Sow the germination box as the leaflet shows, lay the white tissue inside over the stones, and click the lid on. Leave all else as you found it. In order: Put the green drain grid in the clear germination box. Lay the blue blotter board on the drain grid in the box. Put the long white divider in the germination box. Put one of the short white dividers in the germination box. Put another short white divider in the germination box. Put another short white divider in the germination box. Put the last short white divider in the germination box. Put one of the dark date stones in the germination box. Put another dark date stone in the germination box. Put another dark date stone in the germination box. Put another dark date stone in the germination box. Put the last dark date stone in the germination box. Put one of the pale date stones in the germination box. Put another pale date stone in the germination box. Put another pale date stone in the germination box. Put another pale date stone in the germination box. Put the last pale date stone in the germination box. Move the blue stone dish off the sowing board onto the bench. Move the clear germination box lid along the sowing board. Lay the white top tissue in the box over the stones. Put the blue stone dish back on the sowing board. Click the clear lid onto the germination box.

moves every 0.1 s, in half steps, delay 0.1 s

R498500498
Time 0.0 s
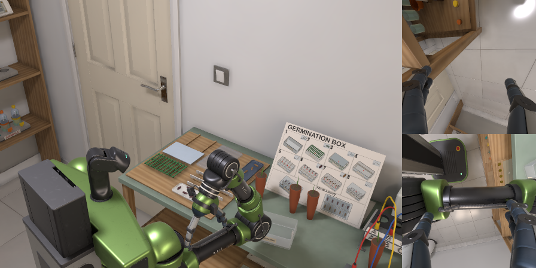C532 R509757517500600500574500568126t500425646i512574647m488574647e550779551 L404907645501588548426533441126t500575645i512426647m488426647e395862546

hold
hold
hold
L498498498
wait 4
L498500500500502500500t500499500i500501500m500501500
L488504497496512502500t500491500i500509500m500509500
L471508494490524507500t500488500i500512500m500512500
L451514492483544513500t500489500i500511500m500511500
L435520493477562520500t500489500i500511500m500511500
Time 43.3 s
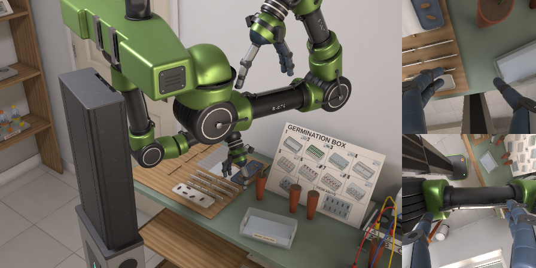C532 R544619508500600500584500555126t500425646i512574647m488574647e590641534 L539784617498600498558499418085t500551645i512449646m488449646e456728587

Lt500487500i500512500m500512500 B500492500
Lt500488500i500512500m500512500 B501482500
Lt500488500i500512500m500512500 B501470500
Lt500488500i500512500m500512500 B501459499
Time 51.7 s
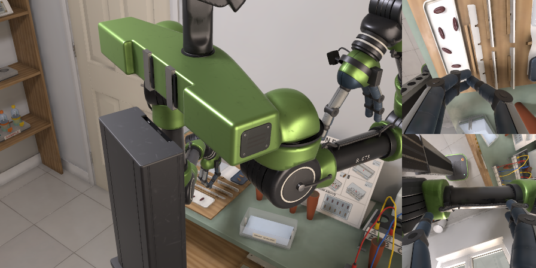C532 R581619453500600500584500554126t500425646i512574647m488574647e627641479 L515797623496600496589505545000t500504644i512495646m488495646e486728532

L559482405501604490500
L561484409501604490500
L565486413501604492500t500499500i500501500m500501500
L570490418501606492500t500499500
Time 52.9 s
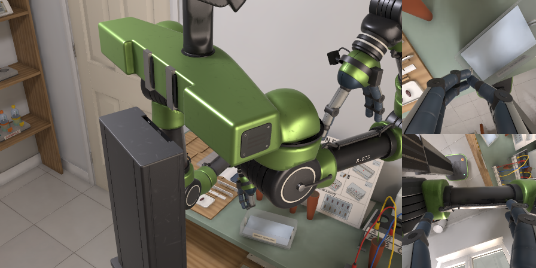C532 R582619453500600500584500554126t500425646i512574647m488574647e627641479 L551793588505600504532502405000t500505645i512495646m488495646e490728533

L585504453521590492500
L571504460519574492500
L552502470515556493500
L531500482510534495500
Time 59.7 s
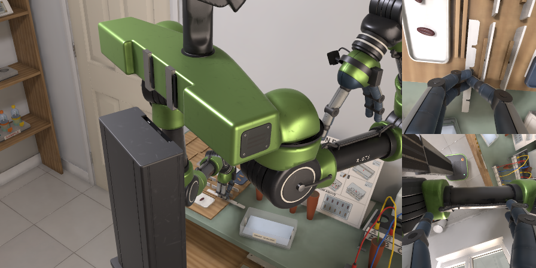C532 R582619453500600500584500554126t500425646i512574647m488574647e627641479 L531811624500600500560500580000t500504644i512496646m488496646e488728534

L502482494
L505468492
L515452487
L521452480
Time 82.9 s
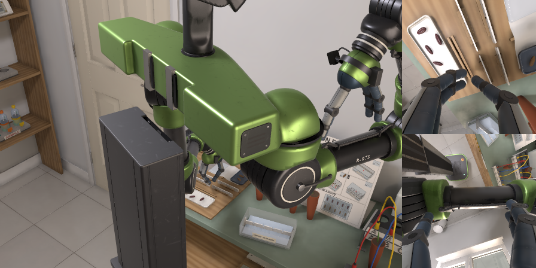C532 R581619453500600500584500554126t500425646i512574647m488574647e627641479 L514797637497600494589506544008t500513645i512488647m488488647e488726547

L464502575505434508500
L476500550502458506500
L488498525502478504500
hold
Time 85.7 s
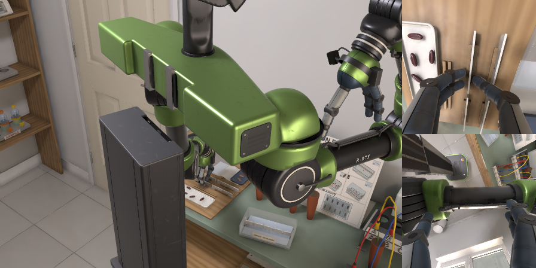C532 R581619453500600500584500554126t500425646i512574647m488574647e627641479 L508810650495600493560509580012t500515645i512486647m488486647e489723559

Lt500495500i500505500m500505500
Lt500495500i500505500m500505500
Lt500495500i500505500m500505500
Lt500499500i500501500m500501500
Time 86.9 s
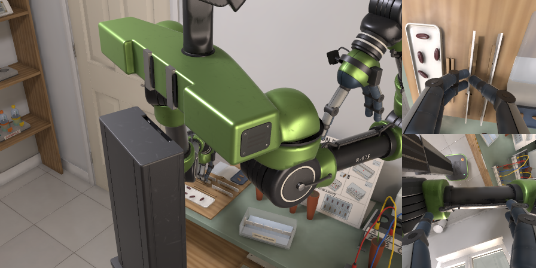C532 R581619453500600500584500554126t500425646i512574647m488574647e627641479 L509805649495600493561508578000t500508645i512493646m488492646e489724556

L573470384496558498500
L584482369494568498500
L588486365494570498500
L590488363494572498500
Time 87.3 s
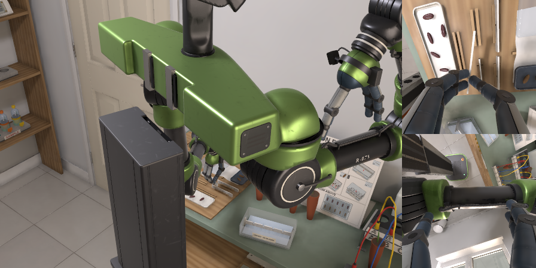C532 R581619453500600500584500554126t500425646i512574647m488574647e627641479 L521797630493600494584510554000t500508645i512493646m488492646e489728540

L588490363494572498500
L588490363492572497500
L588488365492570497500
L590488365492570497500
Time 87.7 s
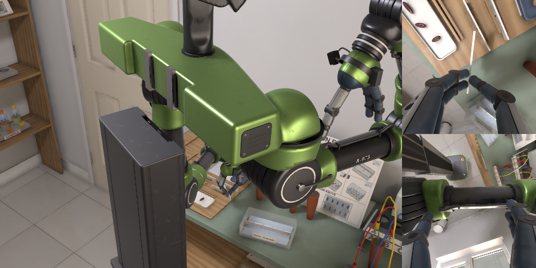C532 R582619453500600500584500554126t500425646i512574647m488574647e627641479 L535796608490599494598510516000t500508645i512493646m488492646e487728530

L586490367492568499500
L583490373492566499500
L570492390492556499500
L554494416492544499500
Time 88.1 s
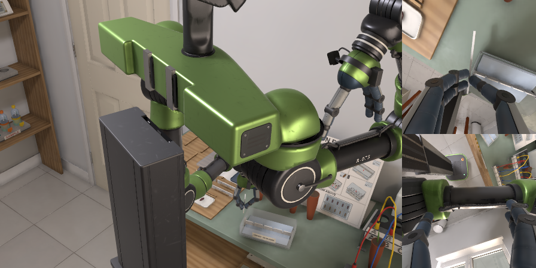C532 R582619453500600500584500554126t500425646i512574647m488574647e627641479 L548794589488599495598510482000t500508645i512493646m488492646e485728527

L536496443494528498500
L518498471496516498500
L507498487
hold
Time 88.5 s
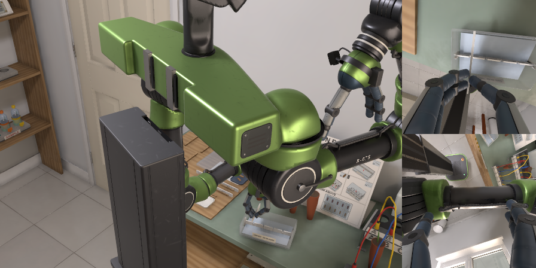C532 R582619453500600500584500554126t500425646i512574647m488574647e627641479 L555793578487599494592509462000t500508645i512493646m488492646e485728527

hold
hold
L492508501500498498500
L486518503500496498500
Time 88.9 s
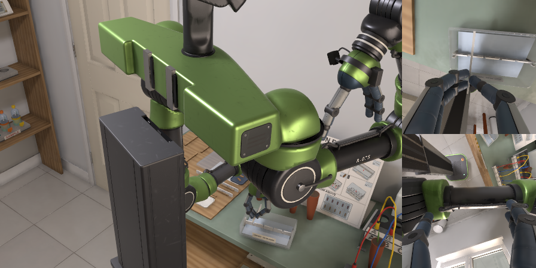C532 R582619453500600500584500554126t500425646i512574647m488574647e627641479 L556793578488599494592509461000t500508645i512493646m488492646e485728527

L486526503
L490528503
L496524502
L500522504502500500500
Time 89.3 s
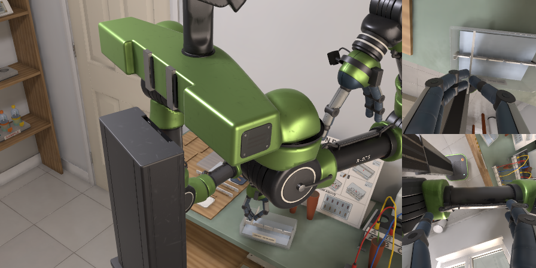C532 R582619453500600500584500554126t500425646i512574647m488574647e627641479 L554797578489599493592508463000t500508645i512493646m488492646e485728526

L500520504506500498500
L500522500512500497500
L498526496516500495500
L496526494517500493500
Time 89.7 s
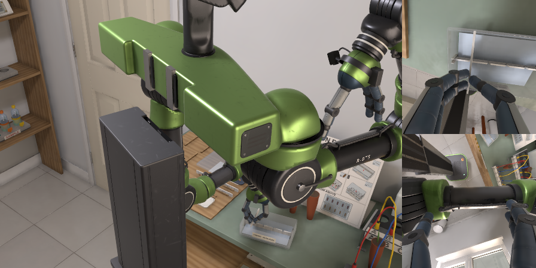C532 R582619453500600500584500554126t500425646i512574647m488574647e627641479 L554801579489599497593509463000t500508645i512493646m488492646e484728526

L495528492
L496528494
L498528498
L498526498
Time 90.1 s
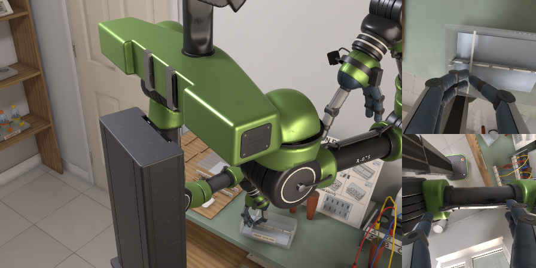C532 R581619452500600500584500554126t500425646i512574647m488574647e627641479 L554805578492600503593508464000t500508645i512493646m488492646e482728524

L500518500
hold
hold
hold
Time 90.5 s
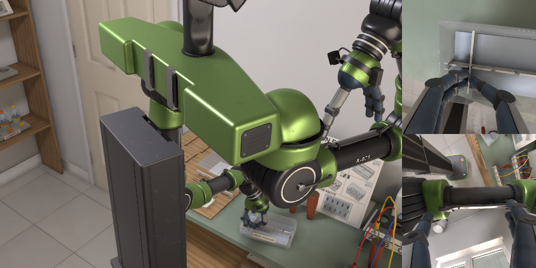C532 R582619453500600500584500554126t500425646i512574647m488574647e627641479 L554809578492600503593508464000t500508645i512492646m488492646e483728524

L498500498
hold
Lt500497499i500503499m500503499
Lt500499500i500501500m500501500
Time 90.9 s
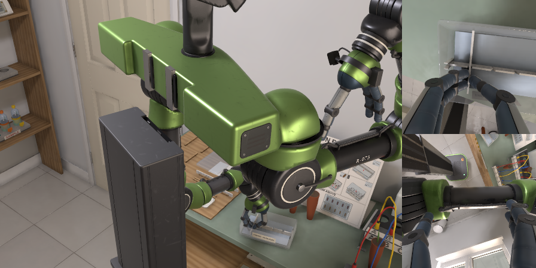C532 R581619453500600500584500554126t500425646i512574647m488574647e627641479 L554809578492600503593508464000t500508645i512492646m488492646e483728524

Lt500502500i500498500m500498500
Lt500503500i500497500m500497500
Lt500503500i500497500m500497500
Lt500502500
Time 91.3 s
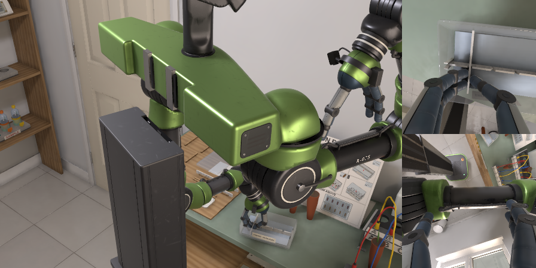C532 R582619453500600500584500554126t500425646i512574647m488574647e627641479 L554809578492600503593508464003t500511645i512490647m488490646e483728524

Lt500502500i500498500m500498500
hold
L500488500
L500470498t500501500
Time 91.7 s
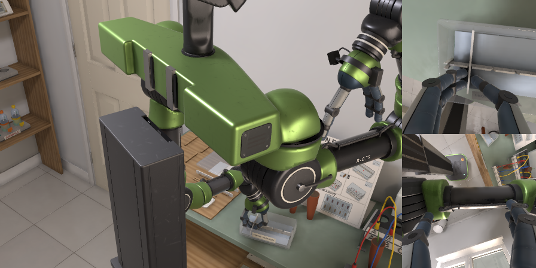C532 R582619453500600500584500554126t500425646i512574647m488574647e627641479 L554809578492600503593508464007t500513645i512488647m488488646e483728524

L492446505500492500500
L477426518500480500500
L453426542500456498500
L423446570500428498500
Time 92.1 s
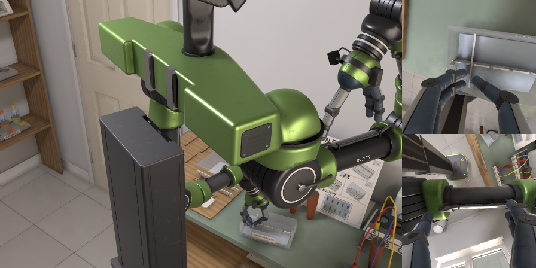C532 R582619453500600500584500554126t500425646i512574647m488574647e627641479 L553800580493600503595508470008t500513645i512488647m488488646e480728522

L409470599500408498500
L409488625500398498500
L423500644500396500500
L438506659500400502500
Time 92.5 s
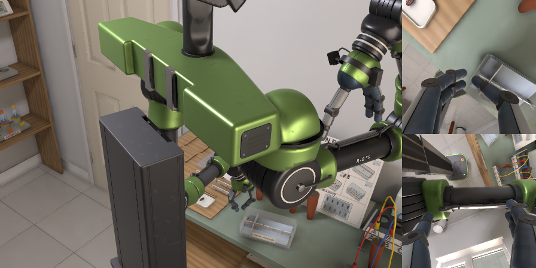C532 R581619452500600500584500554126t500425646i512574647m488574647e627641479 L541795593494600499599506512008t500513645i512488647m488488646e481728519

L454512660500408502500
L466512657500416504500
L476512636500430504500
L484508608500446504500
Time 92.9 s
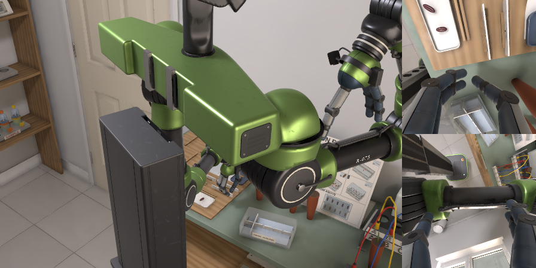C532 R582619453500600500584500554126t500425646i512574647m488574647e627641479 L532797619495600494578508562008t500513645i512488647m488488646e488728532

L489504571502464502500
L495500537
hold
hold
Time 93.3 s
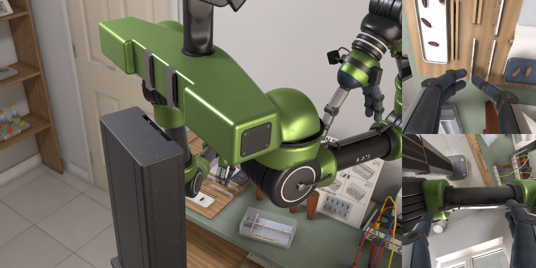C532 R581619453500600500584500554126t500425646i512574647m488574647e627641479 L530798633495600492560509579008t500513645i512488647m488488646e491727543

hold
hold
L502514496t500502500i500498500m500498500
L504530494
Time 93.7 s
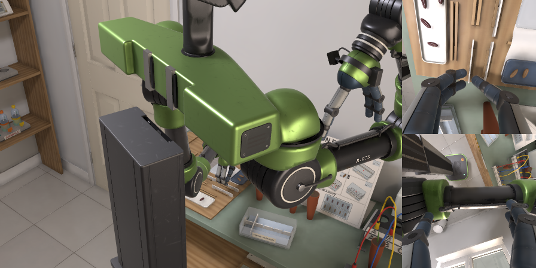C532 R581619453500600500584500554126t500425646i512574647m488574647e627641479 L530798634495600493560508580008t500513645i512488647m488488646e492727544

L507548489
L509558487500500502500
L507554489
L503542492
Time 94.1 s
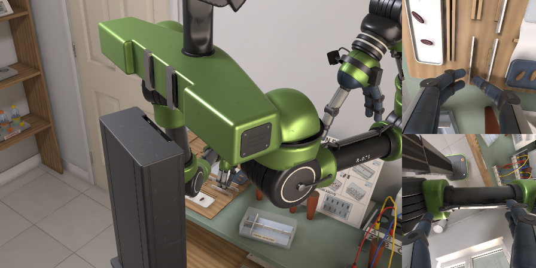C532 R581619453500600500584500554126t500425646i512574647m488574647e627641479 L531805633495600493560509580012t500515645i512486647m488486647e492727544

L500524496
hold
hold
hold
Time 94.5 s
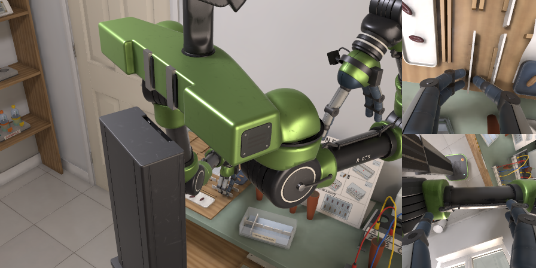C532 R582619453500600500584500554126t500425646i512574647m488574647e627641479 L532810632494600493560509580012t500515645i512486647m488486647e493726546

Lt500497500i500504500m500504500
Lt500496500i500505500m500505500
Lt500496500i500505500
Lt500496500i500505500m500505500
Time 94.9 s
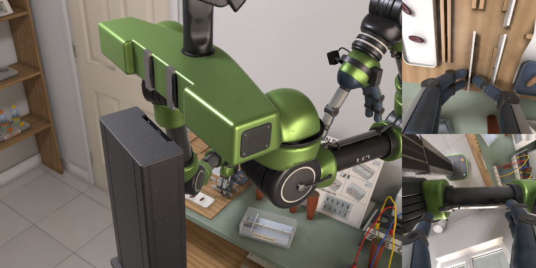C532 R581619453500600500584500554126t500425646i512574647m488574647e627641479 L531810632494600493560509580008t500513645i512488647m488488647e493726546

Lt500496500i500505500m500505500
Lt500496500i500505500m500505500
L498498498t500495500i500501499m500500499
L498486498t500498499i500503498m500503498
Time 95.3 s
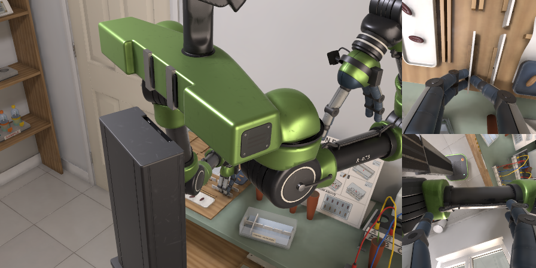C532 R581619453500600500584500554126t500425646i512574647m488574647e627641479 L532810632494600493560509580001t500510646i512492648m488492648e493726546

L500470496500502500500t500495497i500506497m500506497
L501444486500506500500t500495497
L506428467500516500500i500506498
L515430429498534498500
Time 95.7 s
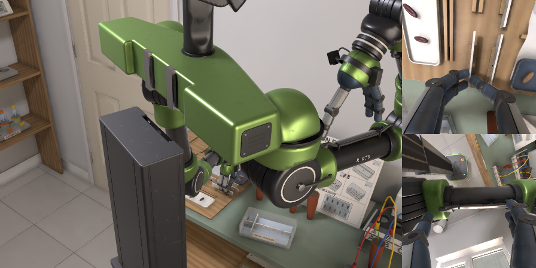C532 R582619453500600500584500554126t500425646i512574647m488574647e627641479 L532806632494600493561509579000t500509645i512493647m488493646e492727544

L524444392496552498500
L532458363494566498500
L539466353494574498500
L551474354494580498500
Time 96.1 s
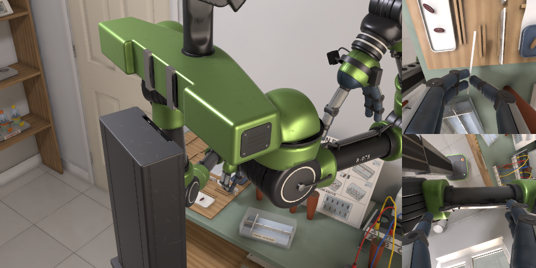C532 R581619453500600500584500554126t500425646i512574647m488574647e627641479 L535796617493600494578509562000t500509645i512493647m488493646e488728532

L563482357492586499500
L580490365490590499500
L591496375488592499500
L596502390488588497500
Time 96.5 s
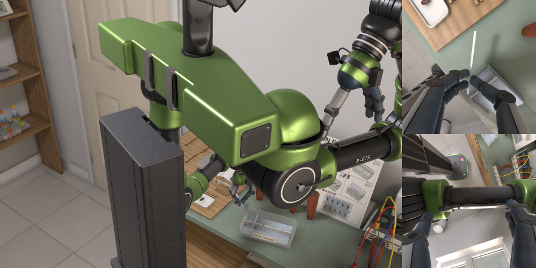C532 R581619453500600500584500554126t500425646i512574647m488574647e627641479 L545793594490599494597511519000t500509645i512493647m488493646e483728523

L593506407490582497500
L577506428490564497500
L556504448492548499500
L532502469494528498500
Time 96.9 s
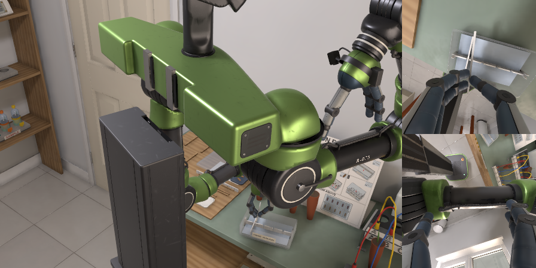C532 R582619453500600500584500554126t500425646i512574647m488574647e627641479 L560793578488599495596510473000t500509645i512493647m488493646e486728527

L515500485
hold
hold
hold
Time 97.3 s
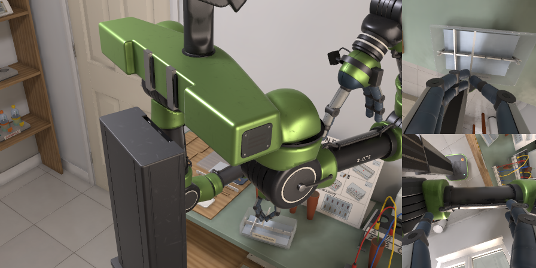C532 R582619453500600500584500554126t500425646i512574647m488574647e627641479 L564794574487599494592509461000t500509645i512493647m488493646e488728529

hold
hold
hold
L498500500
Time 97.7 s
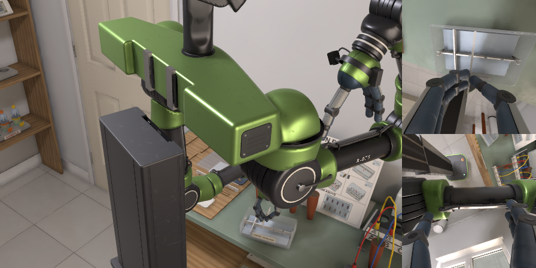C532 R582619453500600500584500554126t500425646i512574647m488574647e627641479 L564794574488599493592509461000t500509645i512493647m488493646e488728529

hold
hold
L492506503502498500500
L488514505502496500500
